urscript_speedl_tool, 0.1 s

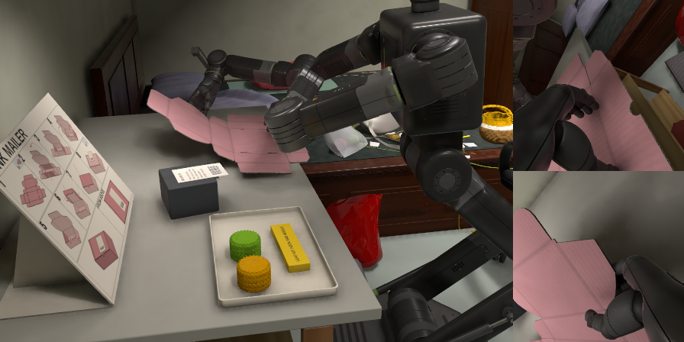R -181 452 1544, 23 24 -94, -76 65 -2, 27, tips 15 30 124, 21 74 125, 4 71 125, -12 76 122, -27 78 109. L 55 517 1457, -35 94 -3, 15 3 -99, 84, tips 12 4 124, 19 -95 125, 4 -96 125, -12 -97 122, -28 -97 106. Base. Camera 1333, -1 40 92, 100 3 0

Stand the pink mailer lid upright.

speedl(in_tool([-0.004, 0.001, 0.005, 0.03, -0.16, -0.08]), a=5) # right
rq_move(194) # right
set_thumb([0.006, 0.023, 0.001]) # right
set_index([0.000, 0.000, 0.000]) # right
set_middle([0.000, -0.009, 0.004]) # right
set_ring([0.000, 0.000, 0.000]) # right
set_little([0.000, 0.000, 0.000]) # right
speedl(in_tool([0.000, 0.000, 0.000, 0.00, 0.00, 0.00]), a=5) # left
rq_move(38) # left
set_thumb([0.000, 0.000, 0.000]) # left
set_index([0.000, 0.000, 0.000]) # left
set_middle([0.000, 0.000, 0.000]) # left
set_ring([0.000, 0.000, 0.000]) # left
set_little([0.000, 0.000, 0.000]) # left
set_base([0.000, 0.000, 0.00])
